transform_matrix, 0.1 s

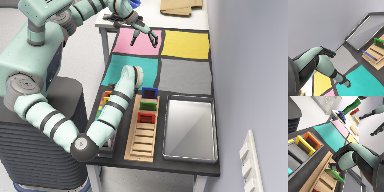R 480 -50 116, 0 0 -100, 0 100 0, 17, tips 13 25 105, 17 54 105, 4 54 106. L 500 137 232, 0 0 -100, -100 0 0, 81, tips 13 10 103, 18 -89 104, 3 -90 105. Base. Camera 628 -935 973, -8 71 -70, 99 11 0
right matrix: -1.000 -0.002 -0.004 0.480 -0.002 1.000 0.002 -0.050 0.004 0.002 -1.000 0.116; gripper: 0.017; thumb: 0.013 0.025 0.105; index: 0.017 0.054 0.105; middle: 0.004 0.054 0.106
left matrix: 0.001 -1.000 -0.002 0.500 -1.000 -0.001 0.000 0.137 0.000 0.002 -1.000 0.232; gripper: 0.081; thumb: 0.013 0.010 0.103; index: 0.018 -0.089 0.104; middle: 0.003 -0.090 0.105
base: 0.000 0.000 0.000

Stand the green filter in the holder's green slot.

right matrix: -1.000 0.000 0.003 0.512 0.000 1.000 0.002 -0.052 -0.003 0.002 -1.000 0.116; thumb: 0.013 0.024 0.105; index: 0.017 0.054 0.106; middle: 0.004 0.053 0.106
left matrix: 0.001 -1.000 -0.002 0.500 -1.000 -0.001 0.001 0.137 -0.001 0.002 -1.000 0.233
